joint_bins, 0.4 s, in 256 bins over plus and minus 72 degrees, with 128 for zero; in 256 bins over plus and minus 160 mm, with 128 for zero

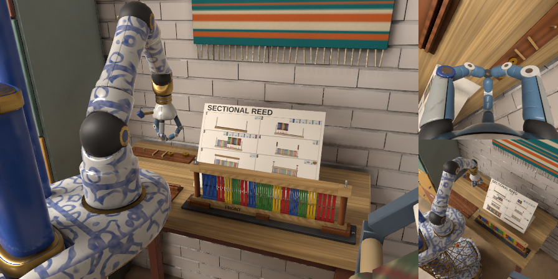R joints -28 40 7 97 -6 43 6, 473 272 120, 0 1 -100, 85 52 1, 13, tips 0 -15 132, 13 7 133, -13 7 133. Torso joints 585. Base. Camera -354 -722 664, 67 63 -39, 67 -74 -3

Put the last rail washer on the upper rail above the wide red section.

145 105 133 154 128 126 103 0 128 128 128 128 128 128 128 128 128 128 128 128 128
